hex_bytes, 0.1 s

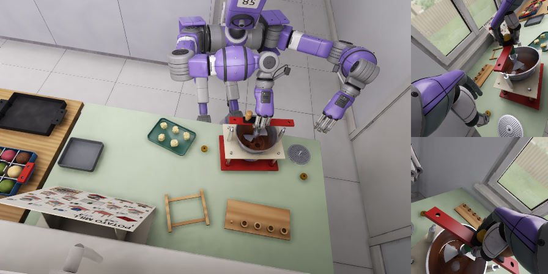R 265 768 558, 0 100 0, 3 0 -100, 23, tips 15 26 124, 21 64 125, 4 64 125, -13 65 121. L 500 766 565, 0 100 0, 60 0 80, 43, tips 15 -18 124, 21 -76 126, 4 -76 126, -13 -75 122. Base. Camera 1034, 6 85 53, 100 -7 0

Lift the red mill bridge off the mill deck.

7C380071A800800800E9E800800800800800800800800800800800800800800800800800800998800800800800800800800800800800800800800800800
